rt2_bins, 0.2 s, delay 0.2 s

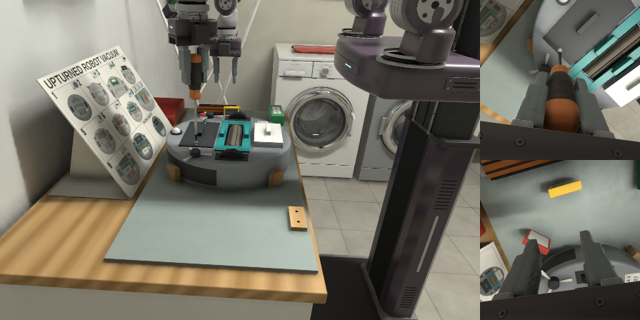R 467 -175 167, -1 0 -100, -100 2 1, 46. L 513 151 248, 1 0 -100, -83 -56 -1, 30. Base. Camera 386 914 436, 2 -89 -46, -100 -4 3

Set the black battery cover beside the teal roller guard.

0 136 169 124 128 128 128 171 112 164 134 128 128 128 199 128 128 128
